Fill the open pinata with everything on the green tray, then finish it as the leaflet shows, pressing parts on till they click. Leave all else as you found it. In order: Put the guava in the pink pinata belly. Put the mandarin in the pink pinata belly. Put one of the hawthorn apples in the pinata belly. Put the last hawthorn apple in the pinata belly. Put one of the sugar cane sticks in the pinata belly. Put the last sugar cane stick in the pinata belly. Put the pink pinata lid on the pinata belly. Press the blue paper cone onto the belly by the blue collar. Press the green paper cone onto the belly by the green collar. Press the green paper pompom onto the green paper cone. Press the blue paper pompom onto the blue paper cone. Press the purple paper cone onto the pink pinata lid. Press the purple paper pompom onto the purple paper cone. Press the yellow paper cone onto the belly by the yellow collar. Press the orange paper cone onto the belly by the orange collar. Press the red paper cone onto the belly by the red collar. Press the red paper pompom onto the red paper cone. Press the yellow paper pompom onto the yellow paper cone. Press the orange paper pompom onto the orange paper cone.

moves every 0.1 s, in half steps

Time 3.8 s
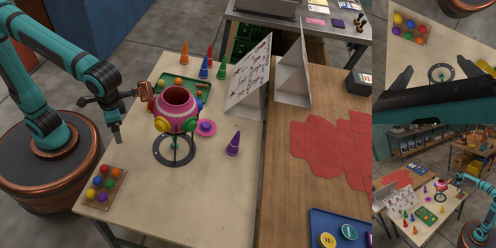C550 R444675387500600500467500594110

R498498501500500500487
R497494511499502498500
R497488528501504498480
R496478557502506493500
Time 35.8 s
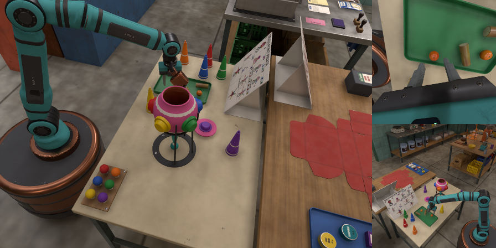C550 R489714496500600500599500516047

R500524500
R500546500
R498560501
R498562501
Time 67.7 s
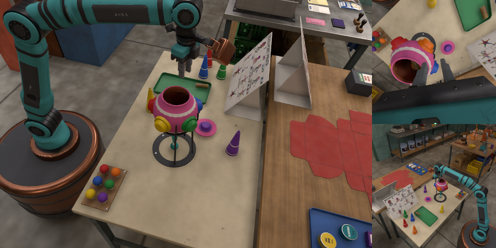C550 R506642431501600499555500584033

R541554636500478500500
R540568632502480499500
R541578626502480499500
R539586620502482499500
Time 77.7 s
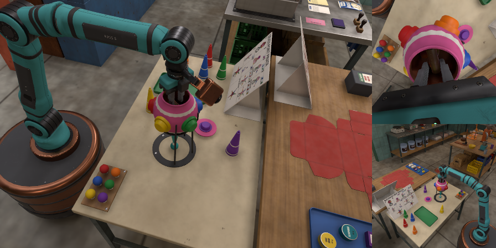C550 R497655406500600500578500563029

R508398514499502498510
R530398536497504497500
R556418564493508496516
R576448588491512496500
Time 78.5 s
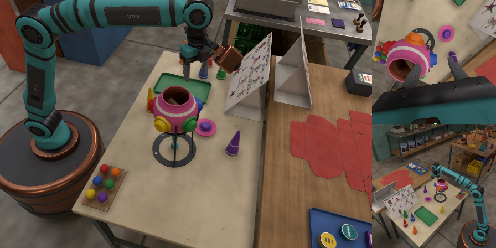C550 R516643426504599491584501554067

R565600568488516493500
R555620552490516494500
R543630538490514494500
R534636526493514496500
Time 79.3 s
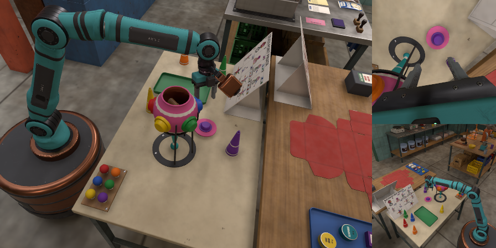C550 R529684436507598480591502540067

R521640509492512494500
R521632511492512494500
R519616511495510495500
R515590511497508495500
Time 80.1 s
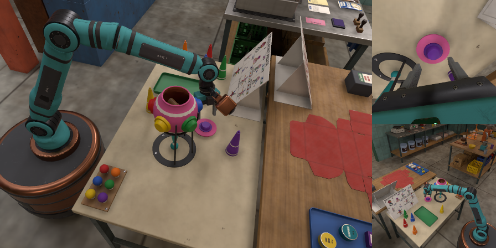C550 R534711438509597476594500533067

hold
R498496501
hold
hold
hold
hold
R498494501
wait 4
R498510501
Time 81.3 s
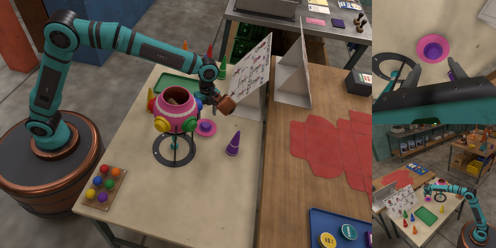C550 R534711438509597476594500533067

R499524496
R502546491498500501500
R503558487
R503560487
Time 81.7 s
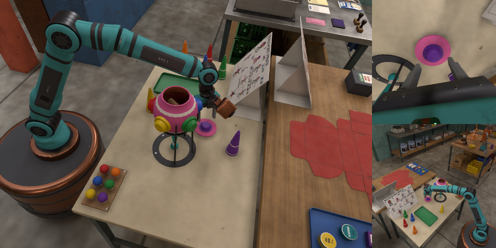C550 R534716437509596475594500533067

R501556487
R501542489
R500530492
hold
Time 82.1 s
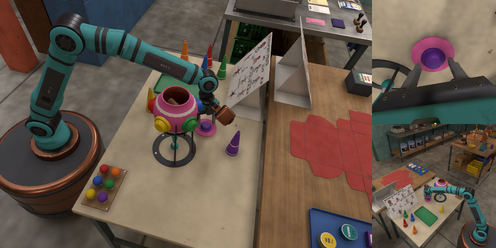C550 R535724435508596475594500533067

hold
R498500501
R498498501500500500460
R498498501500500500460
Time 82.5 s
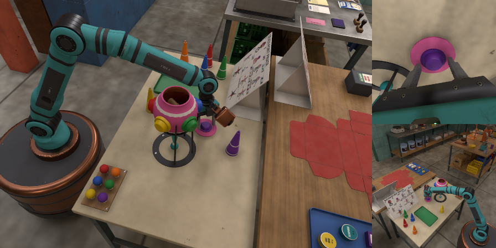C550 R535725435509596475594500533066

R498498501500500500460
R498498501500500500460
R498498501500500500490
R498498501500500500490
R498498501500500500490
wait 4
R498482501
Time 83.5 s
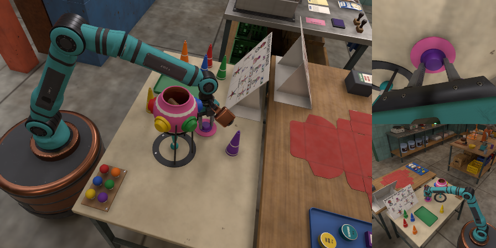C550 R535725435509596475594500533047

R499464502
R499434502
R499414502
R500414500499498498500
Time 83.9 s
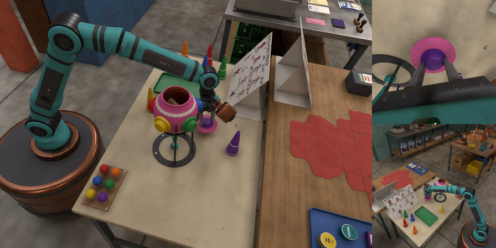C550 R535717435508597475594500533047

R500426500
R500452500
R500472500500498500500
hold
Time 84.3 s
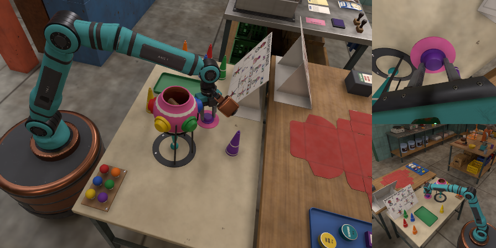C550 R535710435509596475594500534047

hold
hold
R498478501502498499500
R501454498501496498500
R507420496501492498500
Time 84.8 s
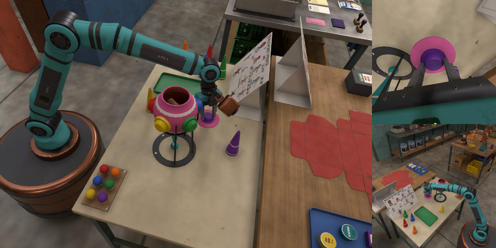C550 R535708435509597476594500535047

R513392495501490496500
R517368495501486496500
R521354494499484496500
R519346493499482498500
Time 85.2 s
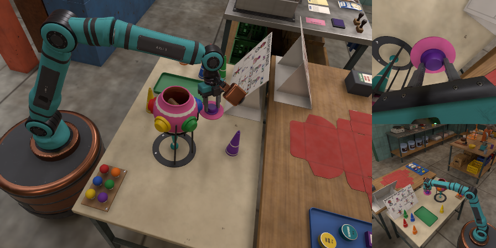C550 R538690434513597477591498541047

R516344492499482498500
R507342488499484498500
R498342484499484498500
R482344478499486498500
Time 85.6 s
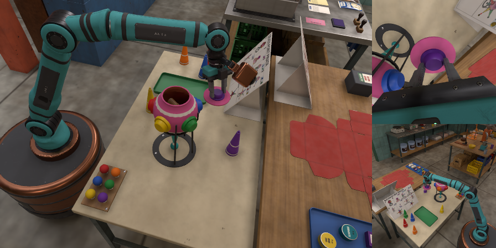C550 R540666432515596478587497549047

R467348469499484498500
R448358460500486500500
R431370450498484501500
R412394440499484502500
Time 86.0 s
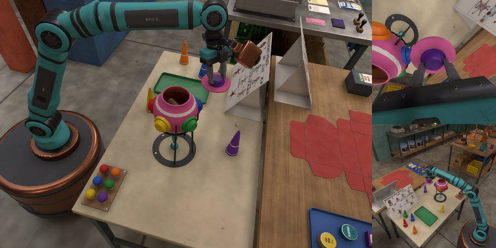C550 R534644426517596479583497556047

R395416430499484502500
R382448425499486502500
R373474423499486502500
R372500428499488502500
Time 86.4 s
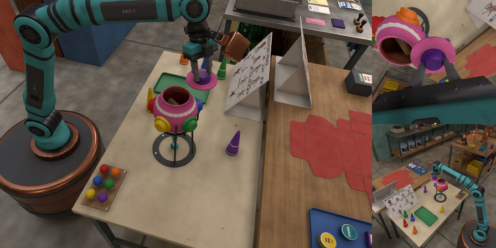C550 R518635415518596480578499563047

R378514434499488502500
R396522450
R421520465501494502500
R449514478
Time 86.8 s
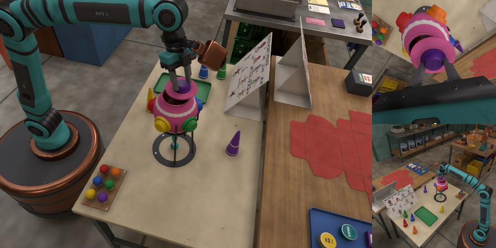C550 R501637406518597481574499567047

R473506491500498500500
hold
hold
hold
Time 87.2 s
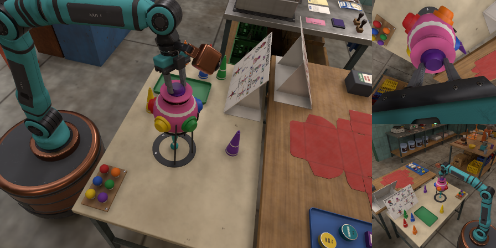C550 R498639405518597481574499567047

hold
R496502501
R498508501499500502500
R498516501
R498518501
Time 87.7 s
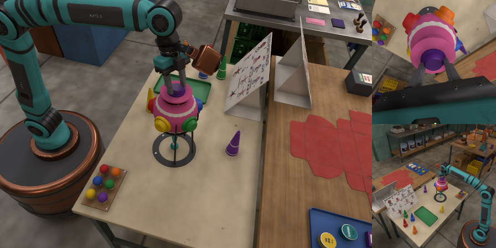C550 R498640405517597481574500567047

R498520501
R497518503
R497522503
R496522501
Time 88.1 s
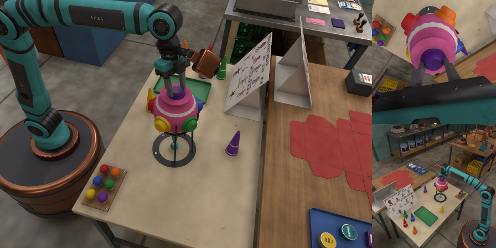C550 R498643405517597480574501568047

R498524501
hold
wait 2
R498506501500500500500
R496496501
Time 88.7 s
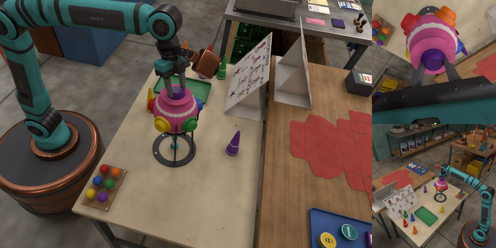C550 R498643405517596480574501568047

R496492501
hold
hold
hold
